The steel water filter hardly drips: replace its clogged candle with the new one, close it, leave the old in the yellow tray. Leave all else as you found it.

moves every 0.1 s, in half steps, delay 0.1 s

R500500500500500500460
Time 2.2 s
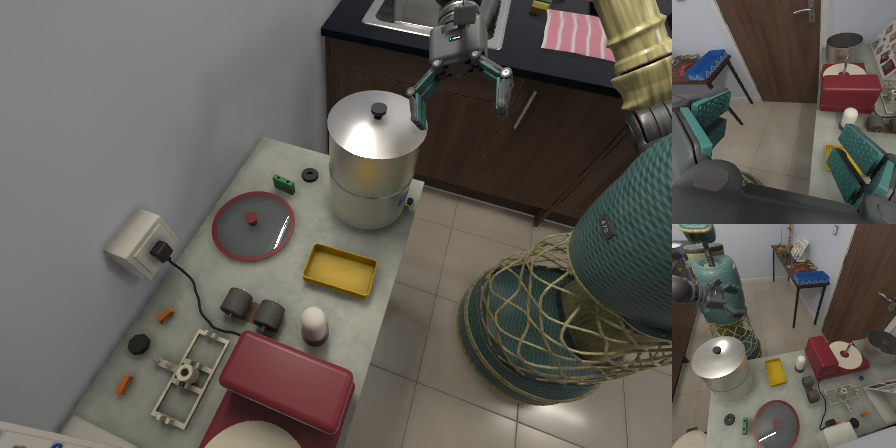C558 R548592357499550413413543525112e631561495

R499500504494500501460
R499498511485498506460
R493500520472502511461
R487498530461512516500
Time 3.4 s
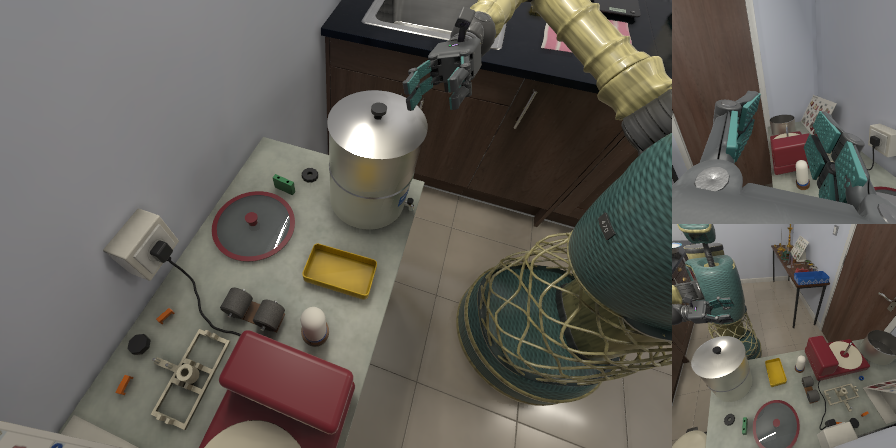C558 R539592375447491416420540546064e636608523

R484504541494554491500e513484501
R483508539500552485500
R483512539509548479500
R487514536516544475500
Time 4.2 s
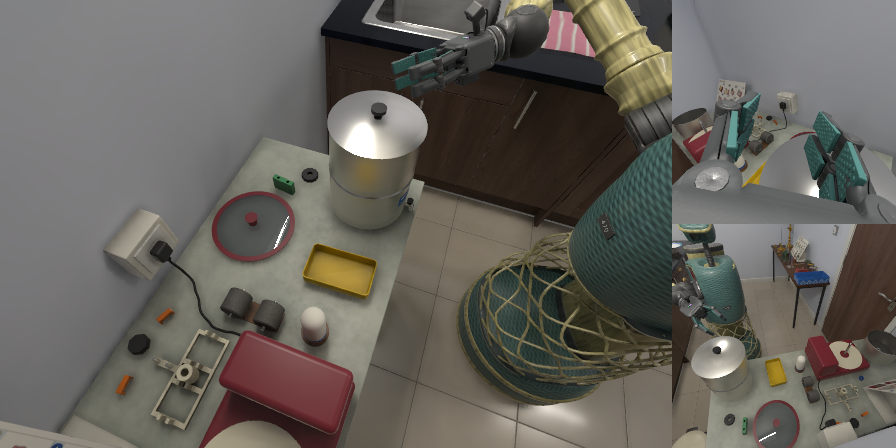C558 R533597392408521467477541588064e642590519

R499516529536518456500e503416456
R501516527536512454500
R501516527535504452500
R502514524537498451500
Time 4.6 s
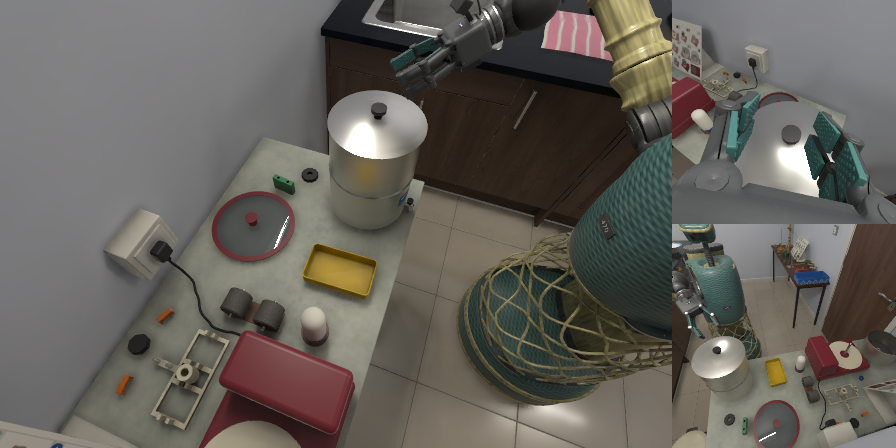C558 R532601399417555486497521598064e643573511

R505510519532496457500
R503508514525494467500
R502504508513496478500
R500502502506498490500
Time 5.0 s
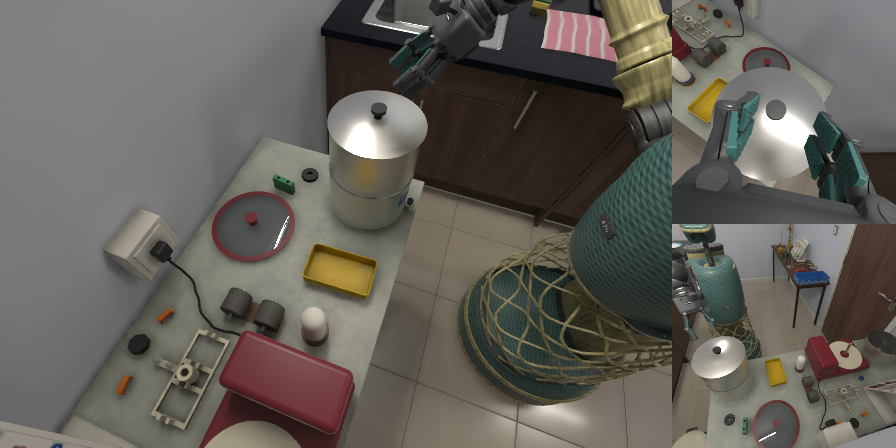C558 R533604403436577497497501600064e641564503

hold
hold
hold
hold
R480516493
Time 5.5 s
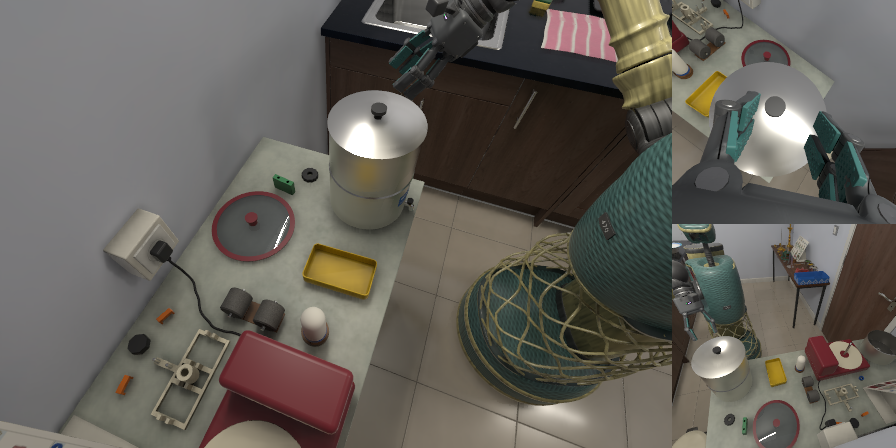C558 R533604403438579498496500600064e640563502

R457536486
R437558481
R435566481e444518475
R455554487502498501500
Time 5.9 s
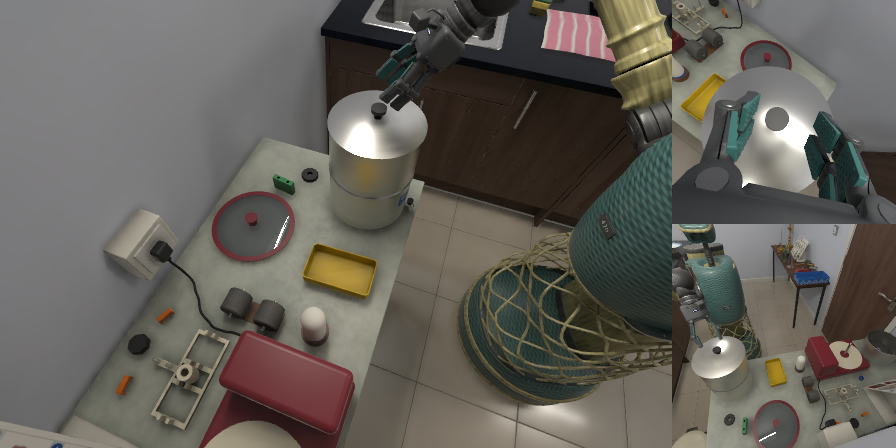C558 R525611401438579498496500600064e633563499

R478534495502496501460
R496512499500500500460
R500502500498502500460
R500500498498502500460
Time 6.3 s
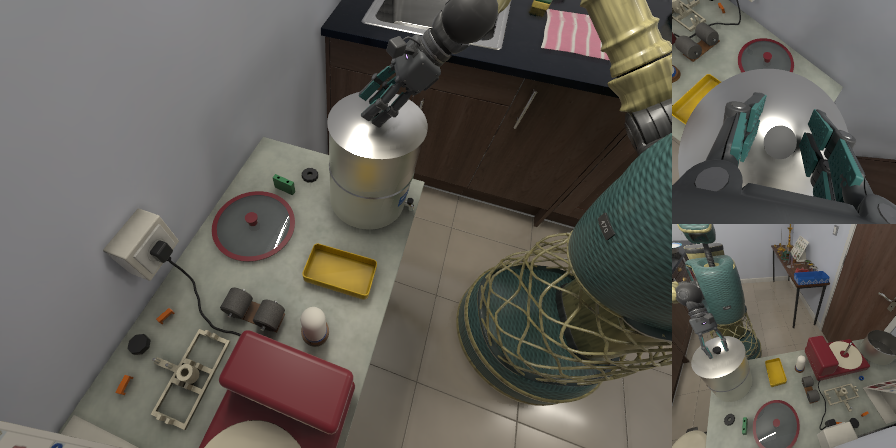C558 R519619399438579498495499600040e627566497

hold
hold
R500484498
R498466492498498500500
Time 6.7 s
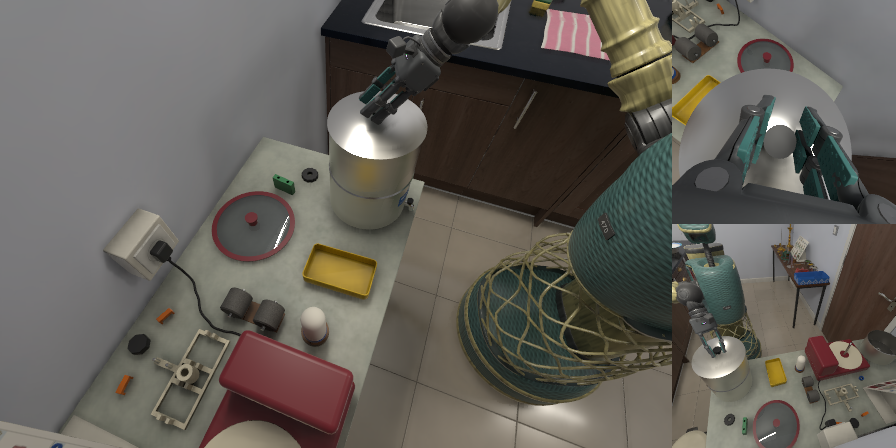C558 R519619399438579498496500600032e627566496

R489448464500492500500
R480446429500488500500
R468464397500486500500
R462486382500486502500
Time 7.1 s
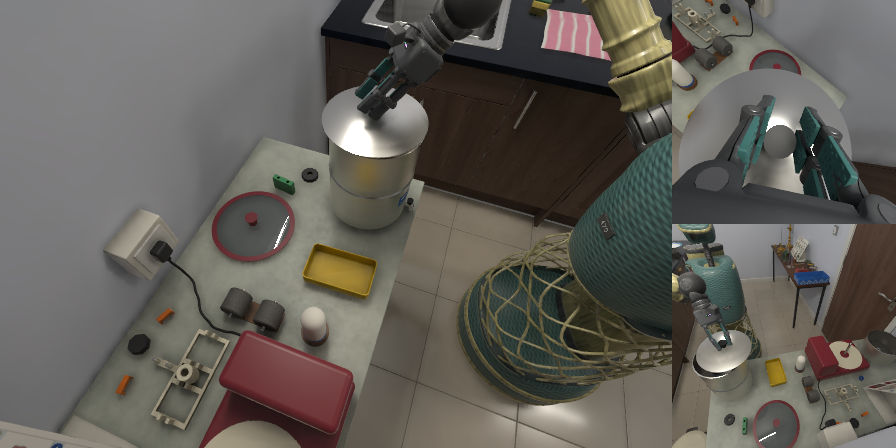C558 R516609389439579494490500600032e625562491

R460498376500486502500
R460500374500486502500e430494412
R460504376499486502500e431502414
R460510376498486500500
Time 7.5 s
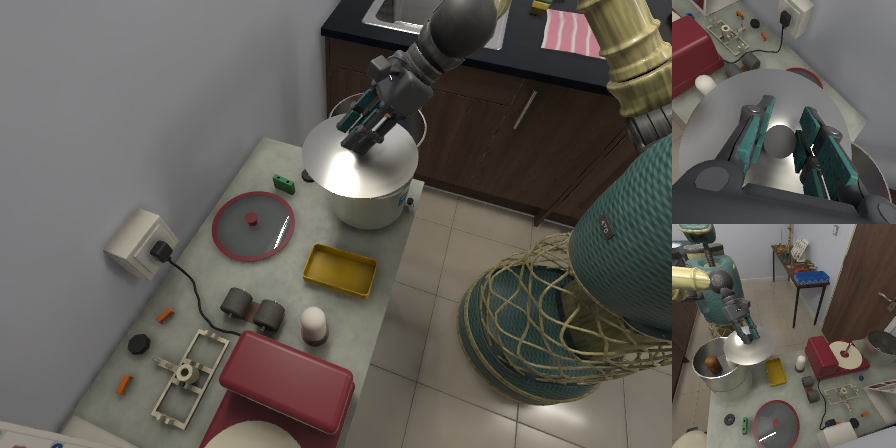C558 R507609363440579488480499598032e610558472

R461514378498484500500
R463516377500484502500
R463522377500486502500
R461528380499486502500
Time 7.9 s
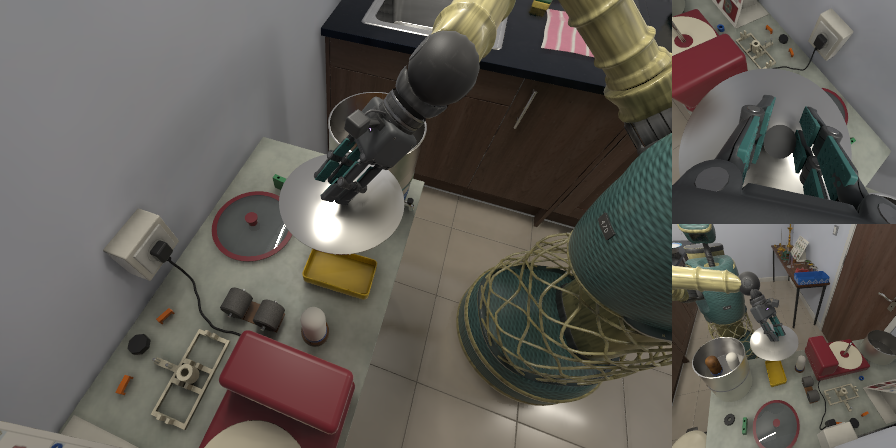C558 R499612336441579481469500595032e597559453

R461534380499486502500
R462536382498486500500
R464536381500486500500
R462538382500486502500
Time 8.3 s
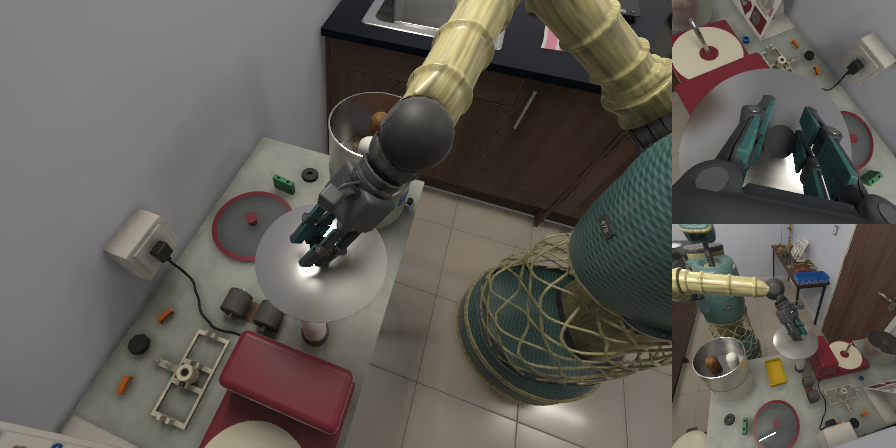C558 R491618314443579476461500592032e585565432

R462538382499486502500
R462538384499486502500
R462538384499486502500
R463544386499488502500
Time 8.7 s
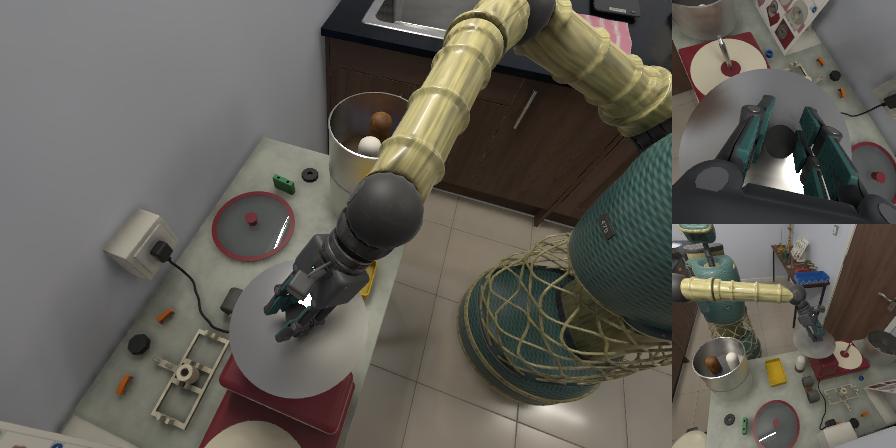C558 R482628285447579470451500587032e577576409

R468562399500490502500
R475578418500492502500
R484570453
R493550481
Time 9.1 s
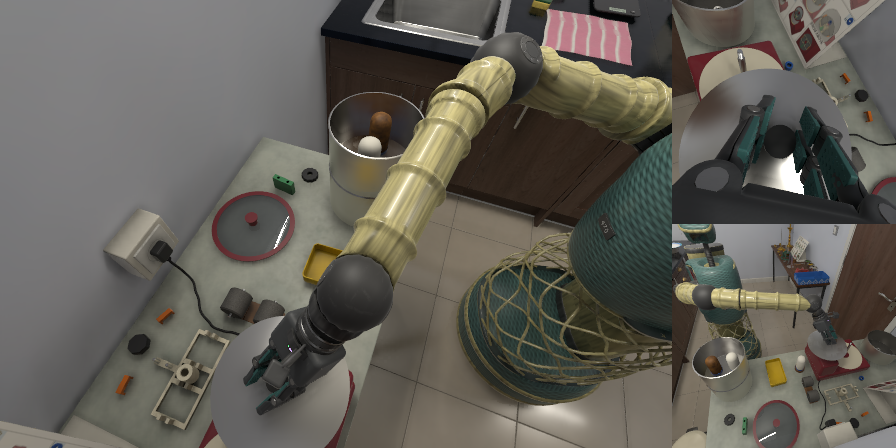C558 R476642265449579466445500583032e572590387

R498526499
R500516502
R499508502
hold
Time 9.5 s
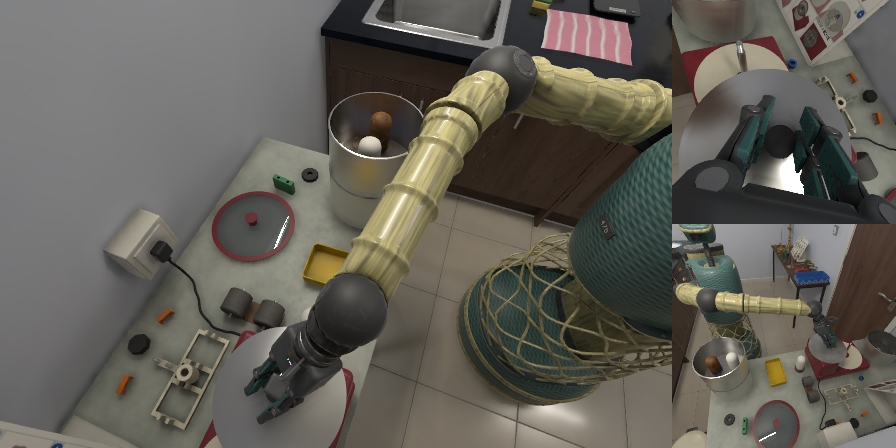C558 R475647264448579466445500583032e571594385

hold
R500502500500500500532
R502496500
R504476501
R508448508500502500500
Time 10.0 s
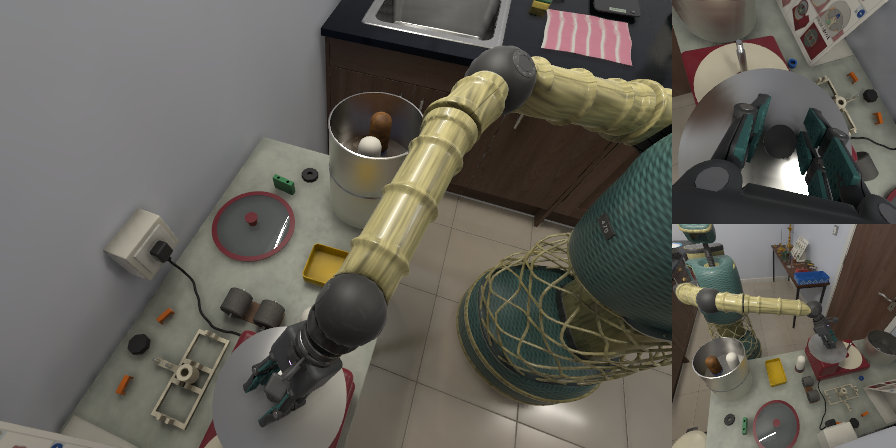C558 R475648264448579466445500583053e571594385

R518424531497510495500
R527416557493520489500
R532434587491532482500
R537460606488542476500
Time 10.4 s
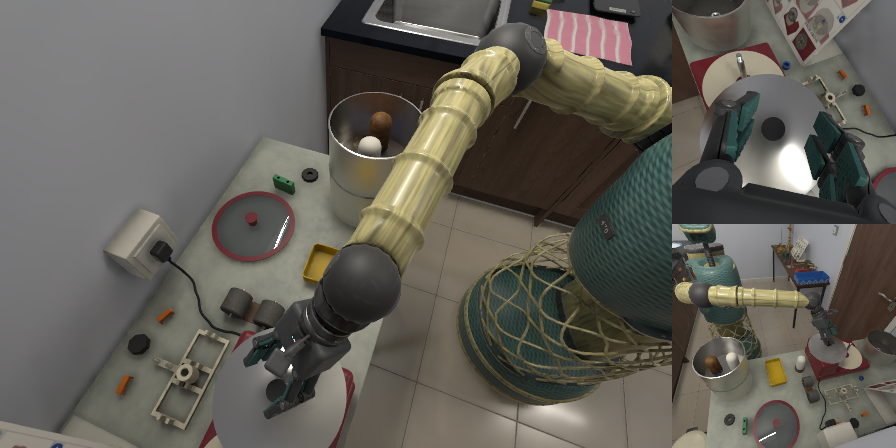C558 R479634270449580468451504587064e573585391

R535476615487548474500
R536478619487550474500
R538478618487550474500
R538478618488552476500
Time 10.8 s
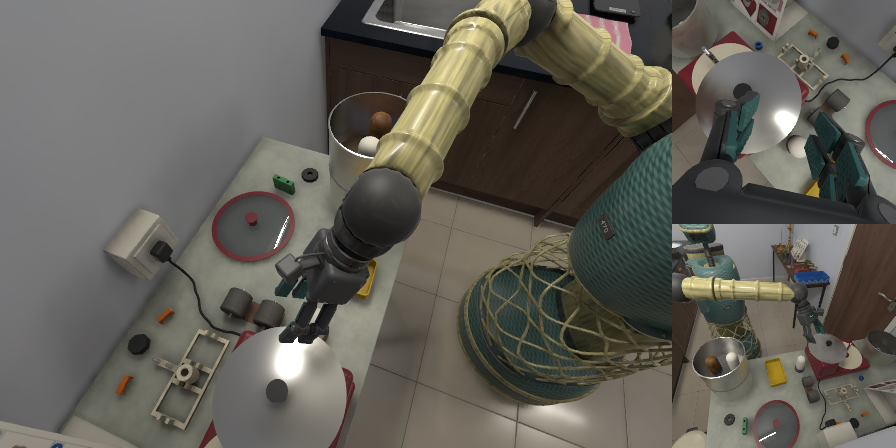C558 R487627294453585476484518597064e577574410

R538480618488554476500
R538478618488554476500e537460579
R538478618490552478500
R538478618490554478500
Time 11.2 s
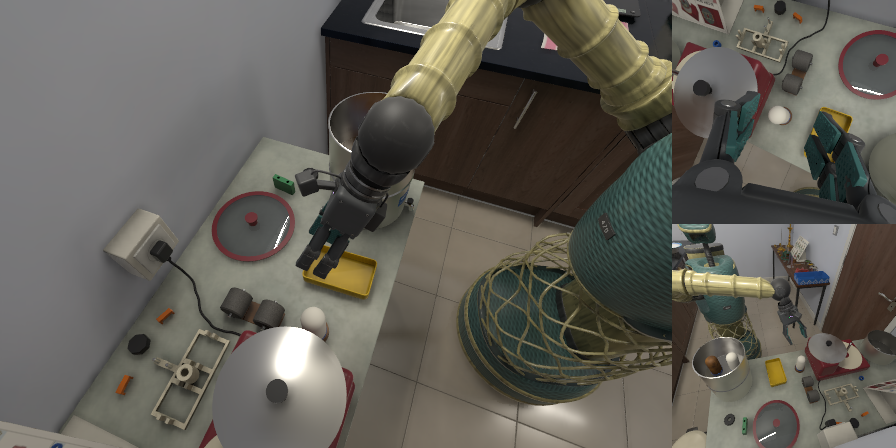C558 R495622319460590484525528593064e584566429

R538480618490554478500
R539482620491554480500
R539484620491556480500
R540486618493556481500
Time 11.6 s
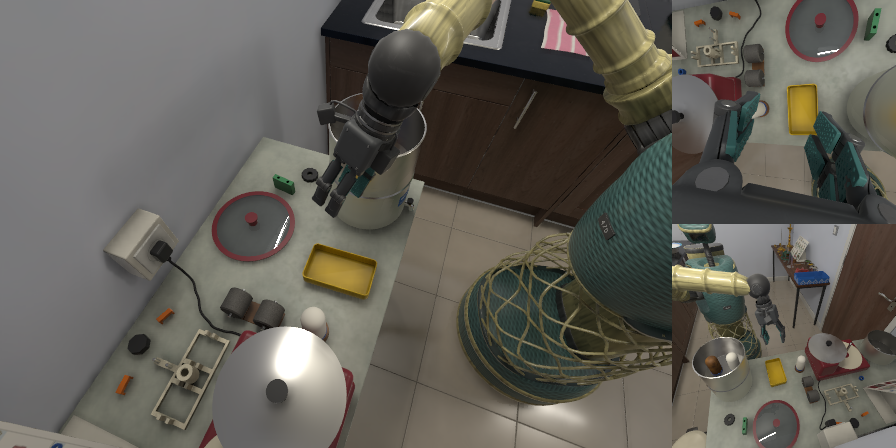C558 R503618344469594491562528573064e594559446

R540490618495556481500
R540492618495556481500
R540496618493558481500
R541500620496558483500
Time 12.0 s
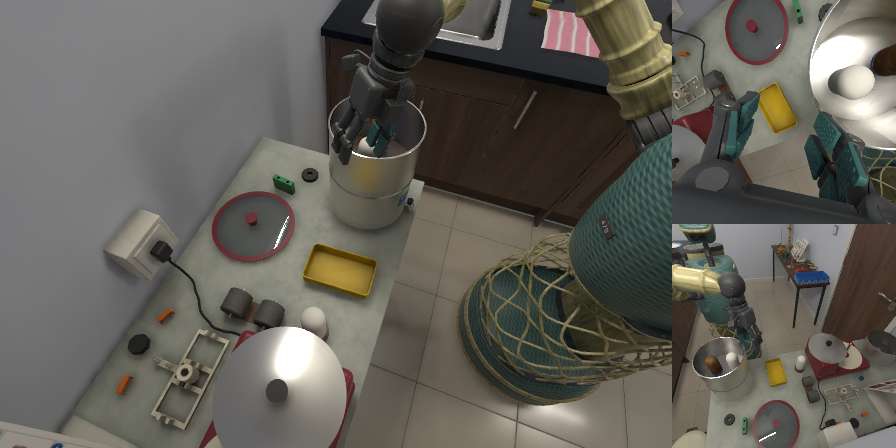C558 R510615365477597495586522545064e604555461

R541502620498558482500
R542504617498558482500e550502566
R540512616498560482500e547508564
R538522608498560484500
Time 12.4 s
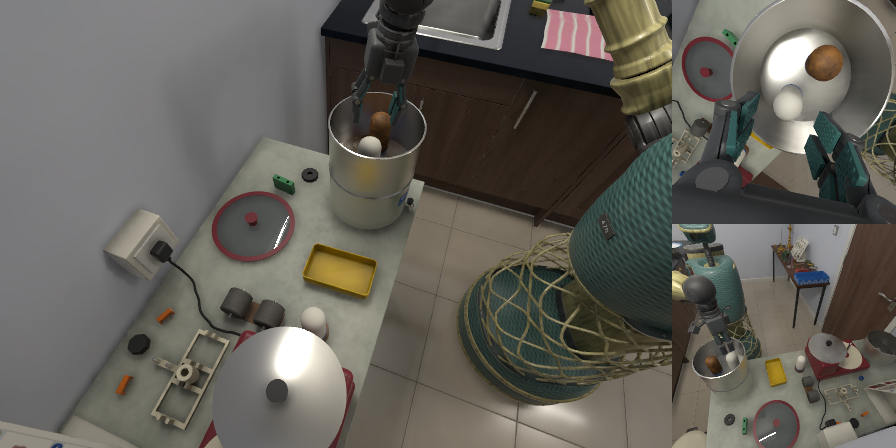C558 R520615394489599499599511499064e616555475

R526538570500550485500
R512544532501536489500
R502532508502520493500
hold
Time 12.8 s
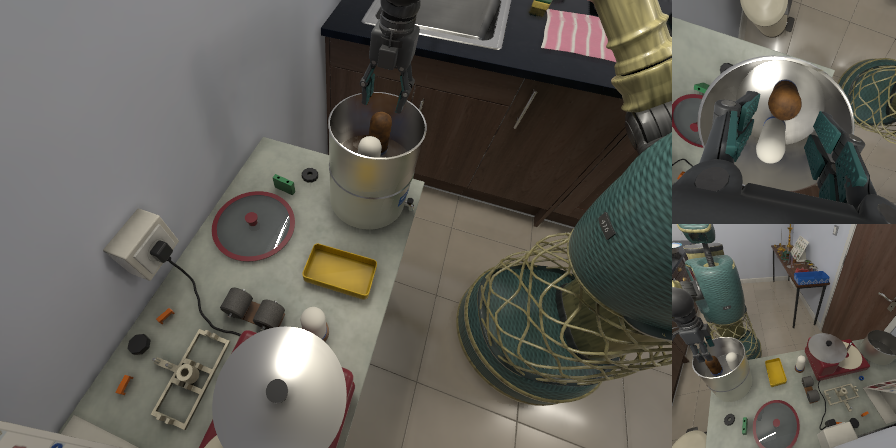C558 R526621409498600499594502466064e622556483

R502500501
hold
R500506498
R500526500
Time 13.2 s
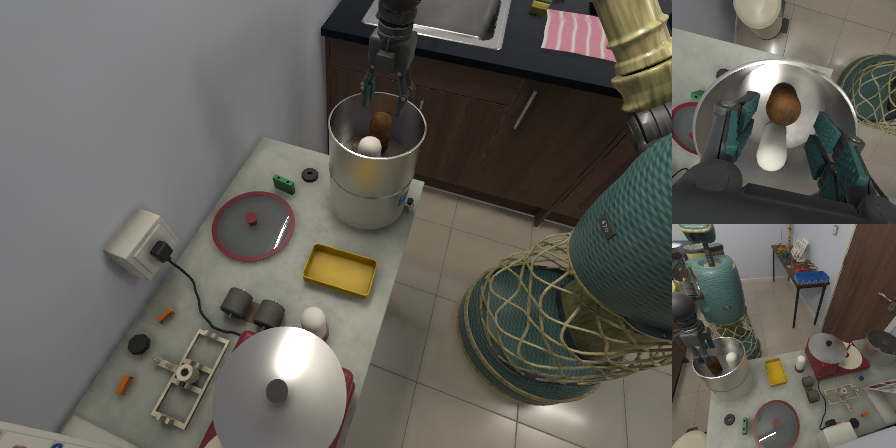C558 R526623410500600500592500461064e622556483

R500552500
R500570500
R500574500
R500560500500498500500
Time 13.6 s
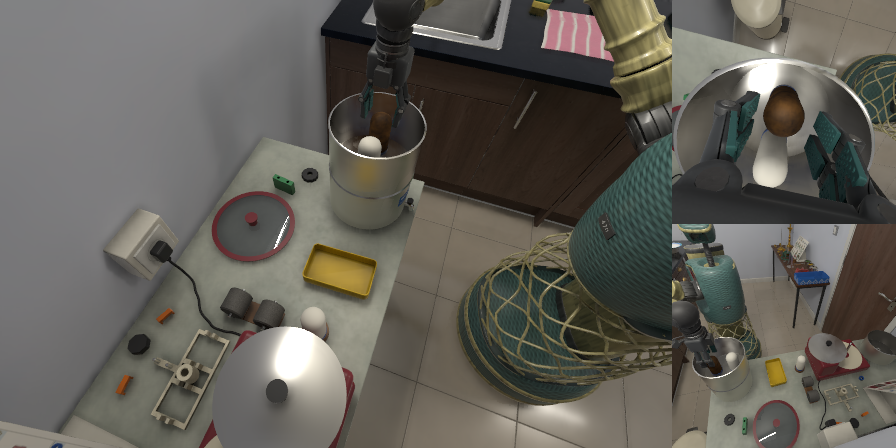C558 R526633410500600500592500461064e620558483

R500540500498496500460e488522509
R500520500498498500460
R500508500500502500460
R500500498500504500460
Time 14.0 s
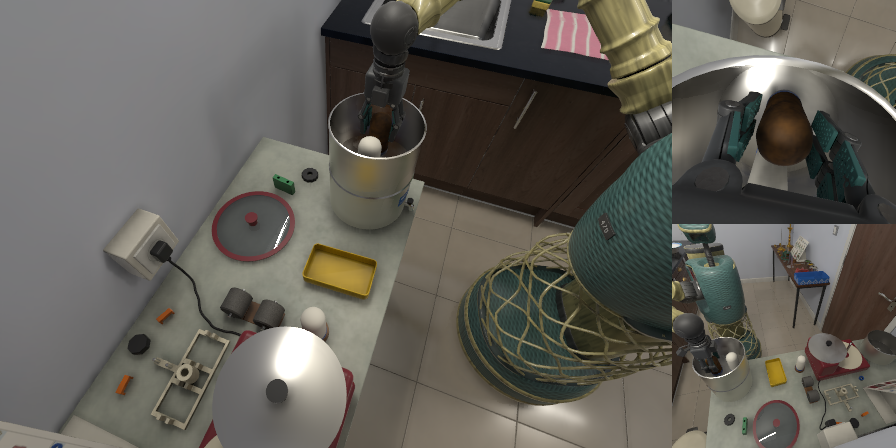C558 R526643410500600500592500462051e617562485

R500500498500504500490
R500500498500504500490
R500500498500504500490
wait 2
R500500498500484500500
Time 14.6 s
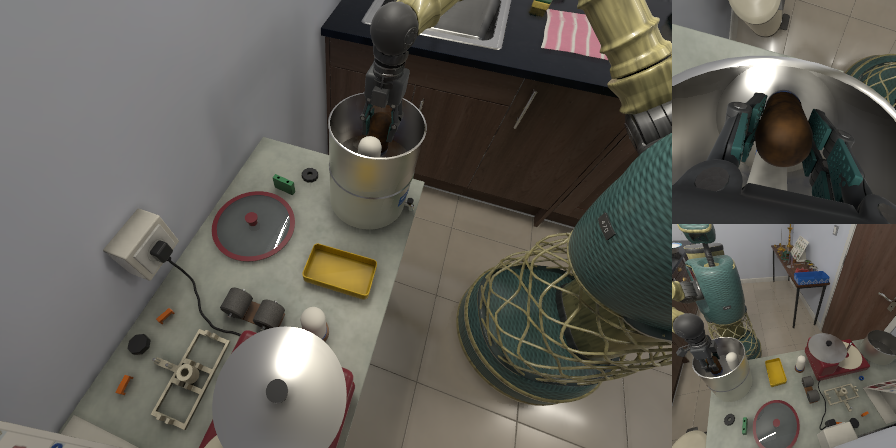C558 R526643410500600500592500462050e617562485

R500500498500460500500
R500500498500428500500
R500500498500402500500
R500500498500390500500
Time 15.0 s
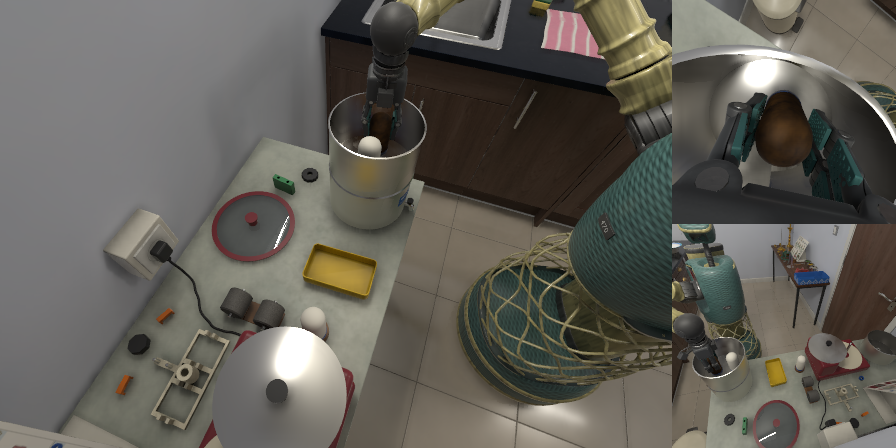C558 R526643410500600500600500498050e617565487

R500500498500388500500e488544526
R500500498498390500500
R502500500498392499500
R502500500500392500500
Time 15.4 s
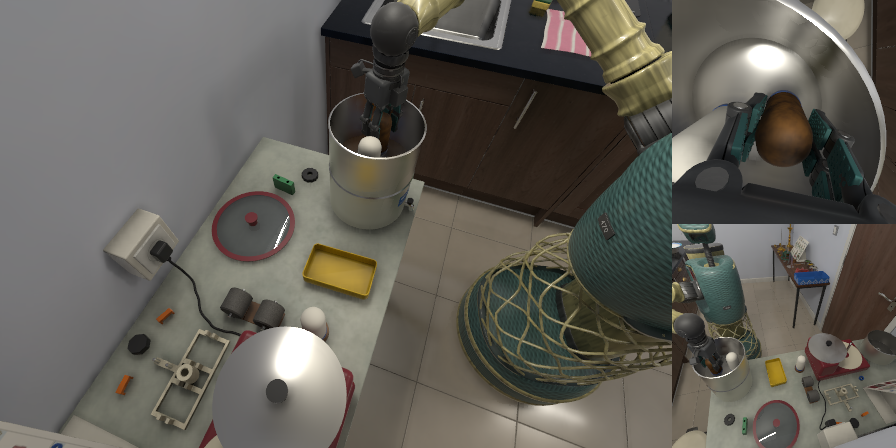C558 R525643410500600500570500571050e614573491

R502500500500394500500
R502500500500394498500
R502500500500394498500e489536513
R502500500500394498500
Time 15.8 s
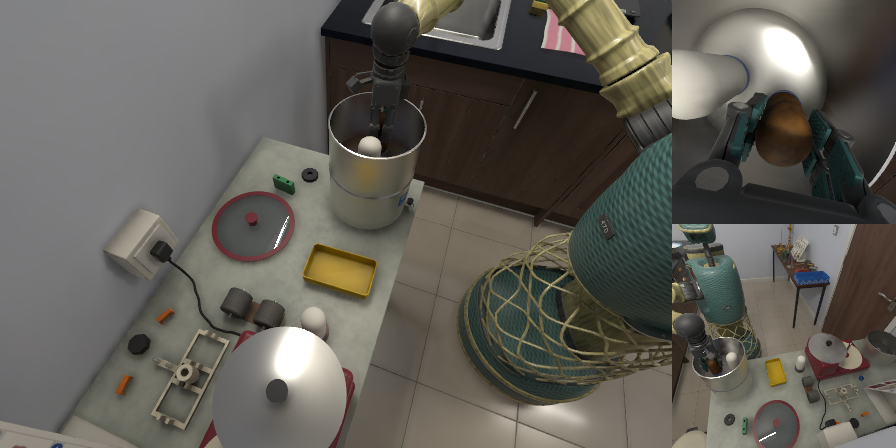C558 R525643410500600500498500600050e612579494

R502500500500396498500
R502500500500396498500
R500500502500394498500
R500500502500394498500e490530509
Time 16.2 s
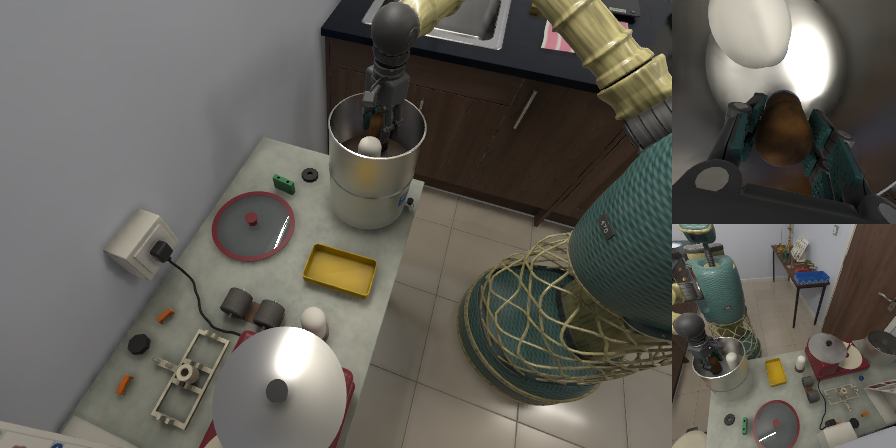C558 R525643410500600500429500570050e610585496

R500498502500394498500
R500498502500394498500
R500498502500396498500
R500498502501396498500e491526504
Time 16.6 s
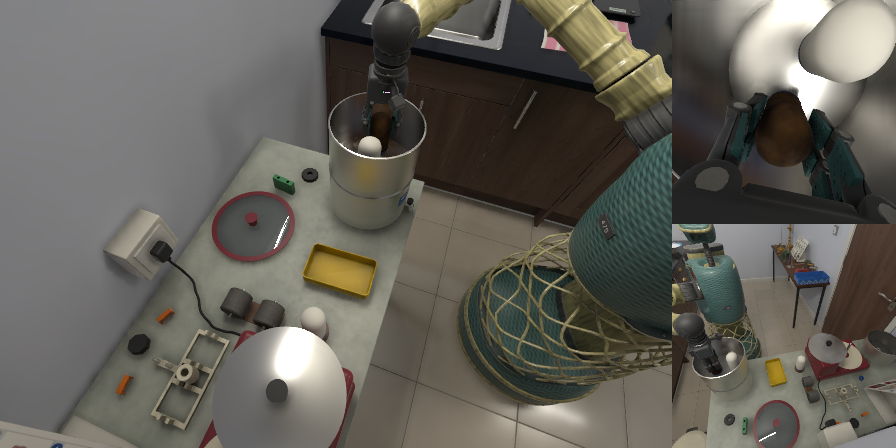C558 R526643410499600500400499499050e609591498

R499498502501394498500
R499498502501394498500
R499498502501394498500
R499498502501396498500
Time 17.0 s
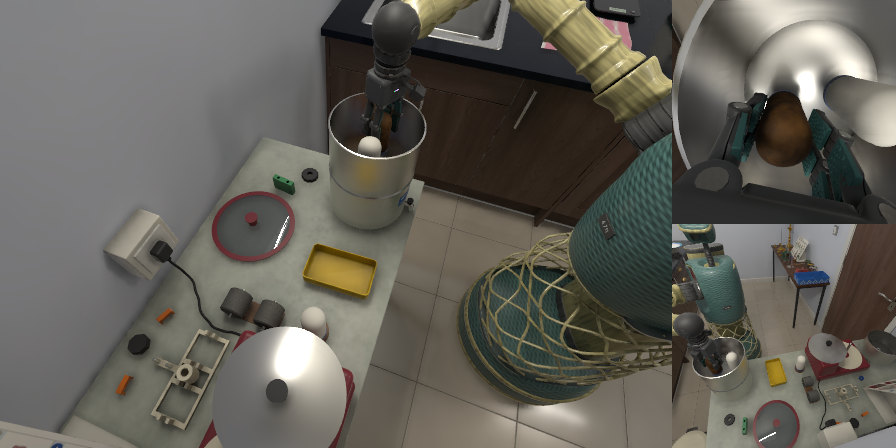C558 R526642410499600499430499429050e607596499

R499498502502396500500e490524501
R498498500502394500500
R498498500502396500500
R498498500502408500500
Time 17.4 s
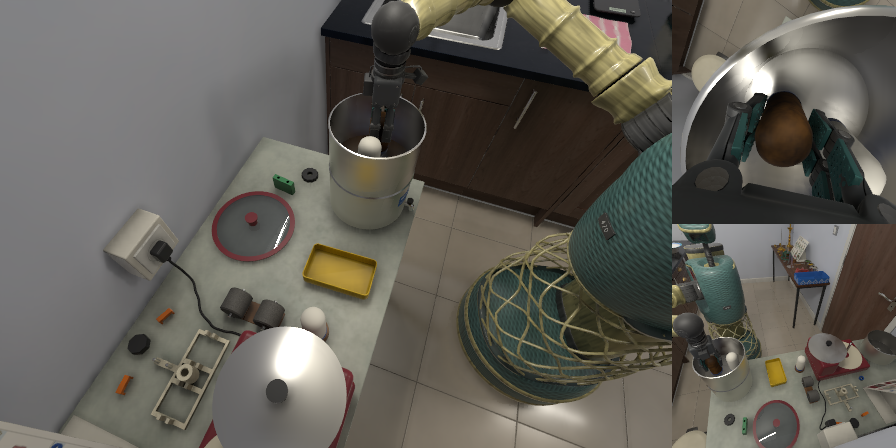C558 R526642410500600499500499400050e606601500

R498498500502426500500
R498498500502456500500
hold
hold
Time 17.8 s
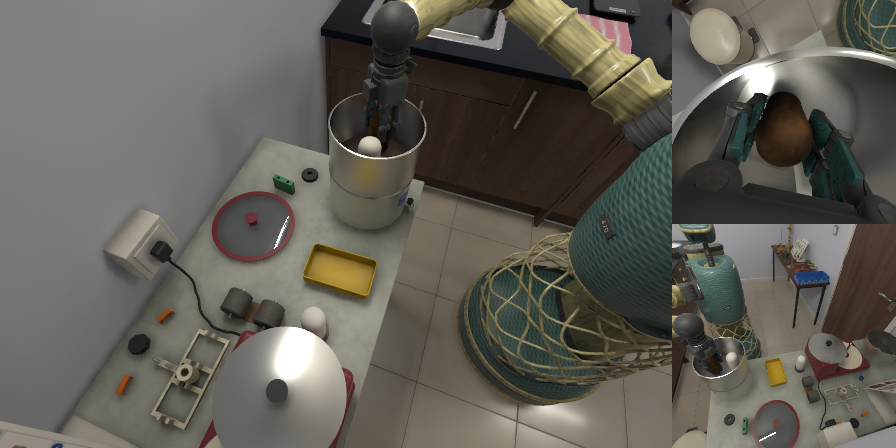C558 R526642410500600499544499410050e605603500

R500500500500500500500
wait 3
R500500498500502500510
R500500498500502500508
R498498499500510502500
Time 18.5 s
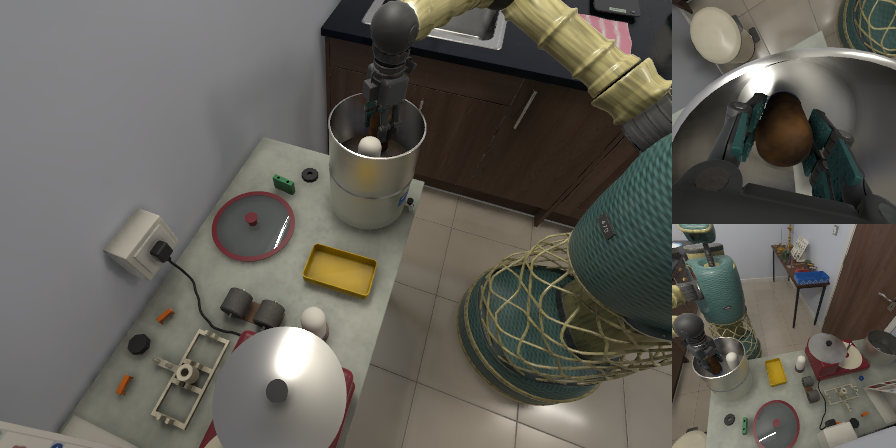C558 R526642410501600499544499410053e605603500

R500498500502540501500
R502500500502572500500
R501500498500592500500
R500500500500602500500
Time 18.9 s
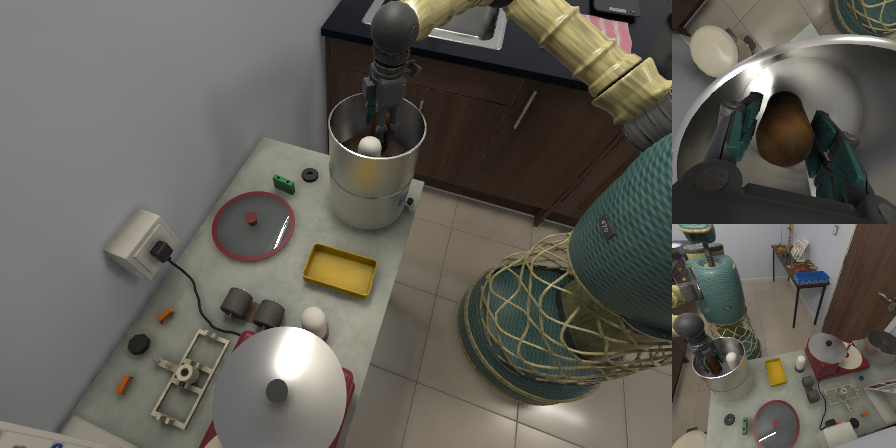C558 R526642410500600500517500402058e605601499

R500498500500606500500e506484499
R501498498500608500500
R500500498500608502500
R500498500500606502500
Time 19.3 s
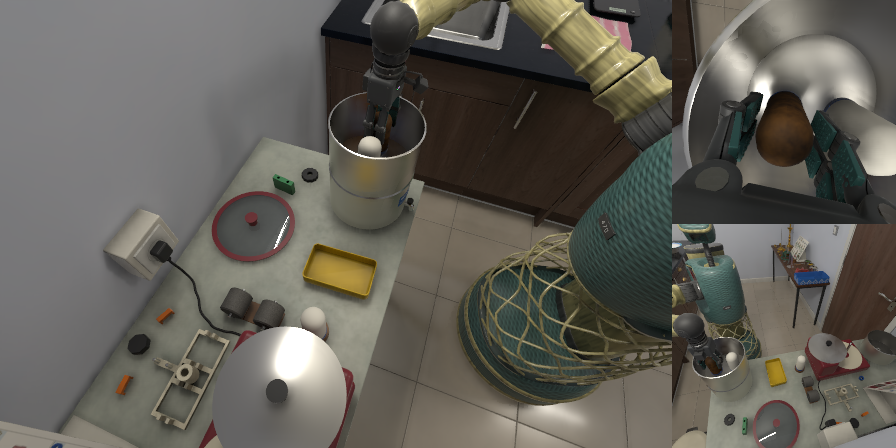C558 R526643410501600500443500418058e607597499

R502498500500606500500e506484499
R501498498500606500500
R500502498500608500500
R500500498500608500500
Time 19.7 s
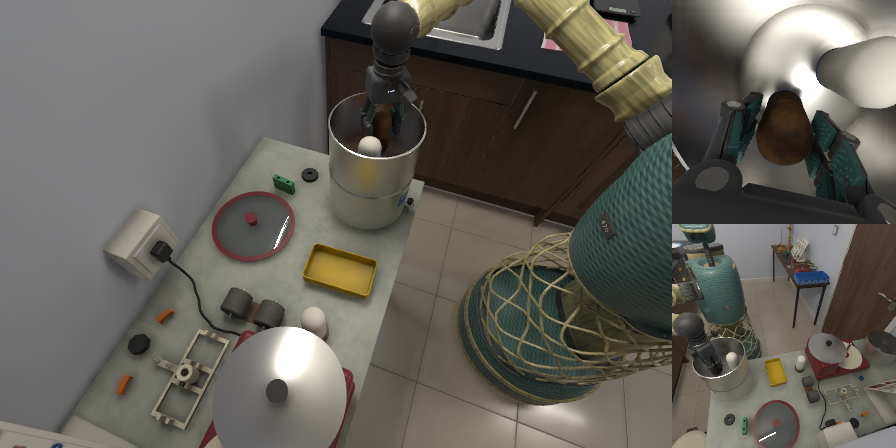C558 R526642410500600500404500473058e608592498

R500498500500606500500
R500498500500606502500e509478496
R500498500500606502500
R502500500500608500500
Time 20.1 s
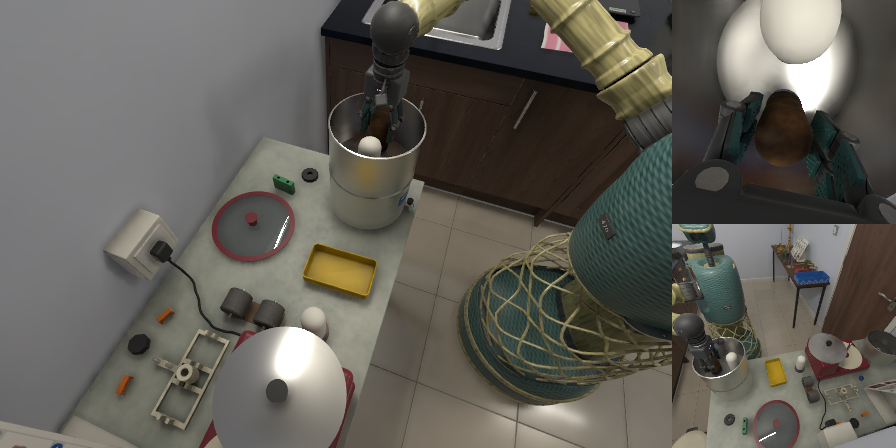C558 R526642410500600500418500558058e610587497

R501498498500608500500
R500498498500606500500
R500498498500606500500e508476492
R500500500500606500500
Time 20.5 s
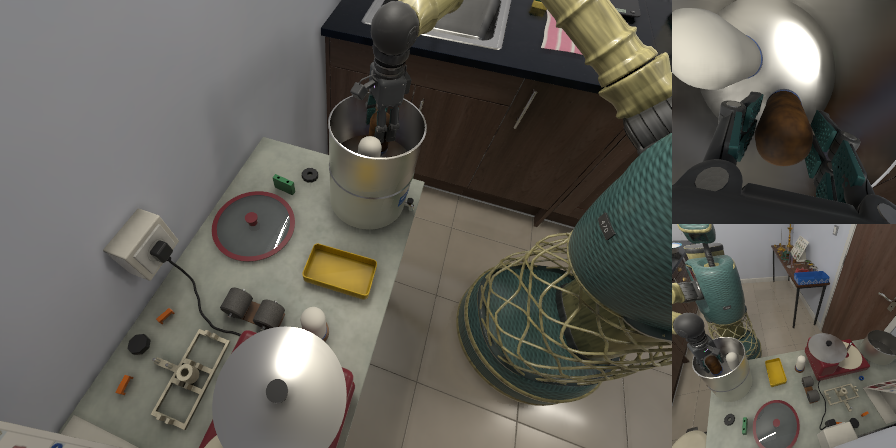C558 R526642410500600500484500599058e612580495

R500500500500606500500
R502498500500604500500
R502498500502598500500
R500498498502580500460e505478488
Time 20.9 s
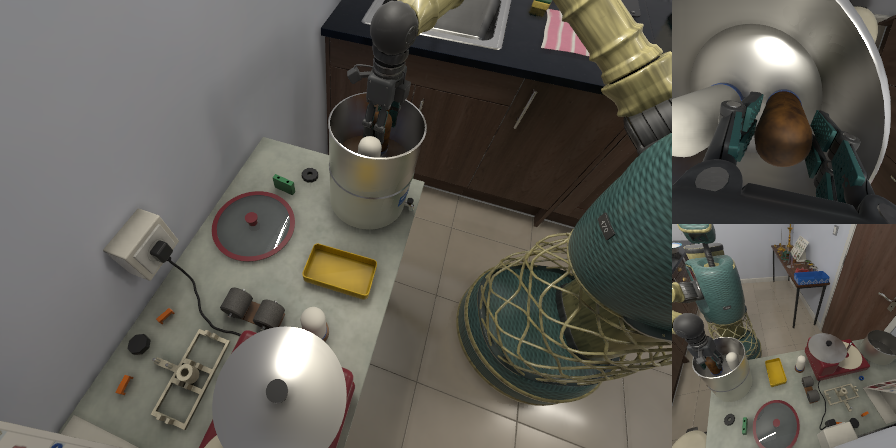C558 R526643410500600499559500581058e614574492

R500500498500542502460
R500500500500500502460
R500500500500456500490
R500500500500422500490
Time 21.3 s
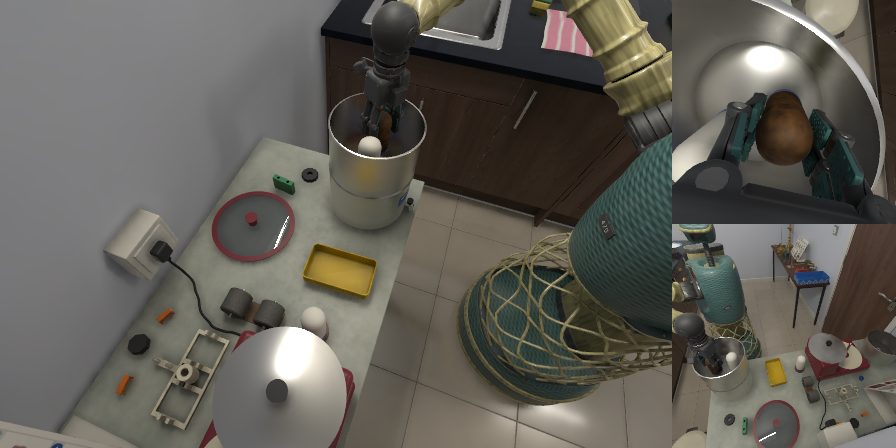C558 R526642410500600500582500557050e614572491

R500500500500402500490
R500500500500394500500
R500500500500392500500
R500500500500394500500e489536515
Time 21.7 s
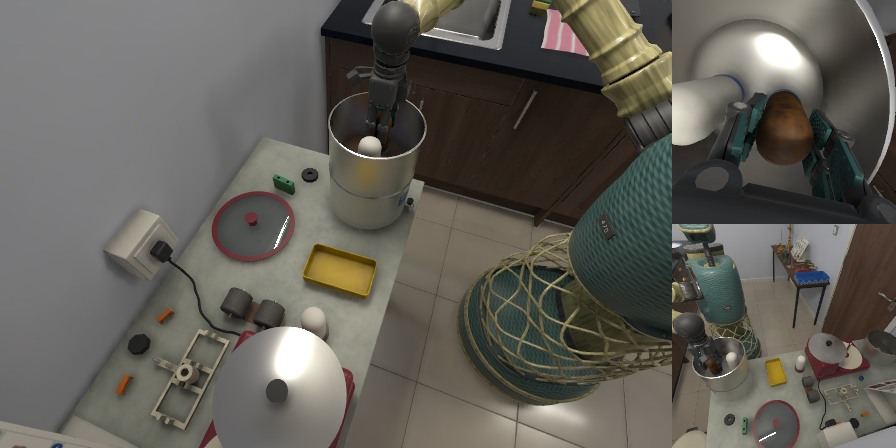C558 R526642410500600500530500596050e613577493

R500500500500394498500
R500500500500394498500
R500500500500394500500
R500500500500392500500
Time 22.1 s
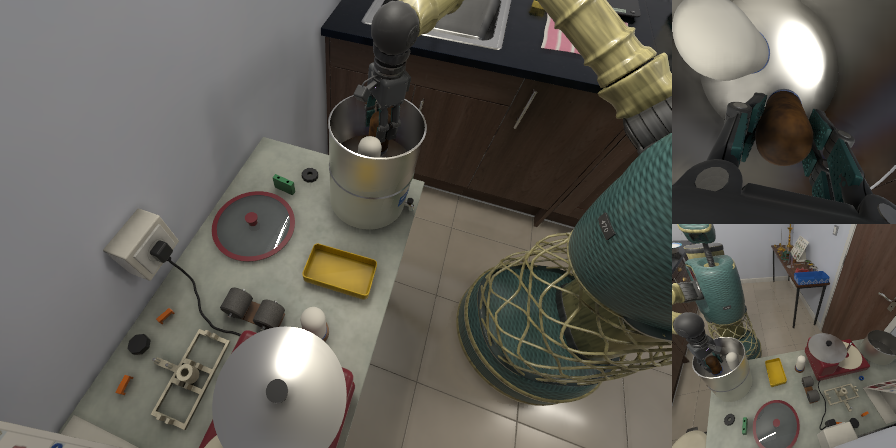C558 R526642410500600500453500588050e611583496

R500500500500392498500e490532509
R500500500500392498500
R500500500500394498500
R500500500500394498500
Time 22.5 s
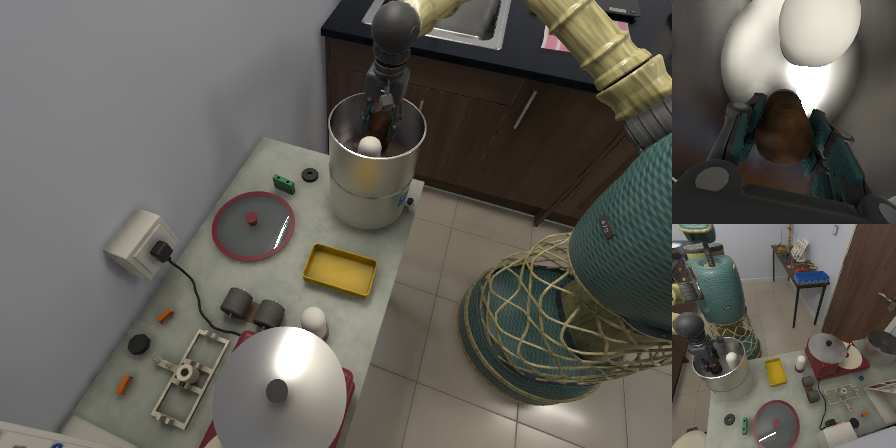C558 R526642410500600500404500528050e609589497

R500500500500392498500
R500500500500392498500e491526504
R500500500500394498500
R500500500501394498500
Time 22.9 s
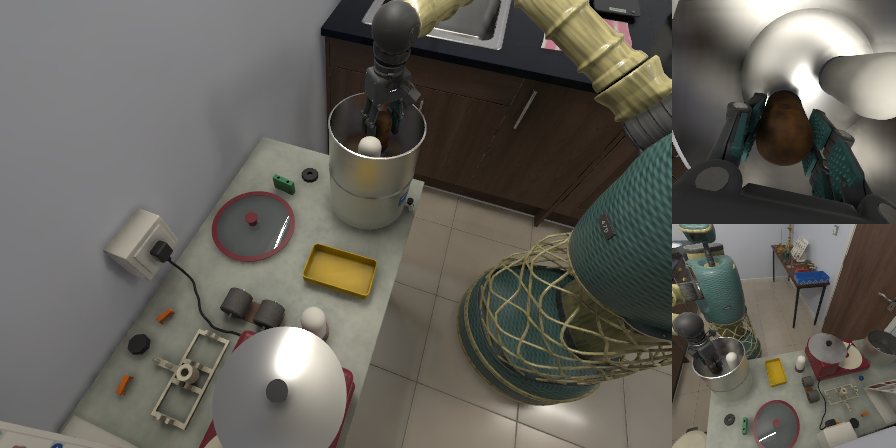C558 R526642410499600500408499460050e608594499

R502500500502394500500
R502500500502392500500e490524501
R502500500502392500500
R502500500502396500500
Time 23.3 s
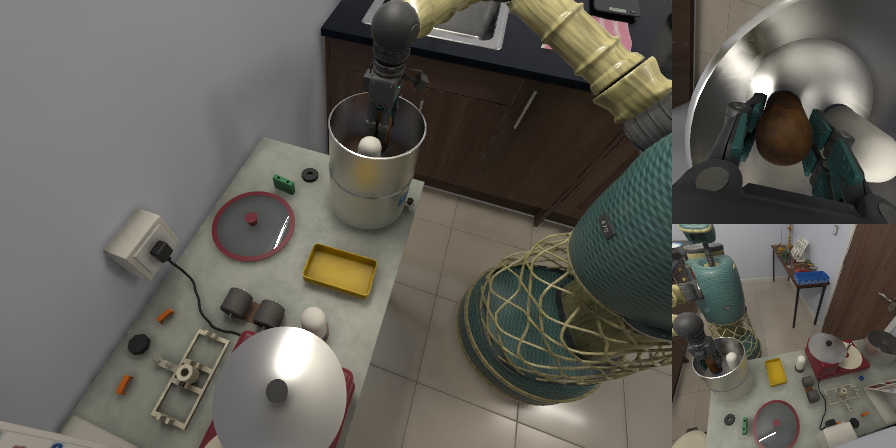C558 R526642410500600499474499404050e606599499

R502500500502404500500
R502500500502426500500
R502500500502462500500
hold
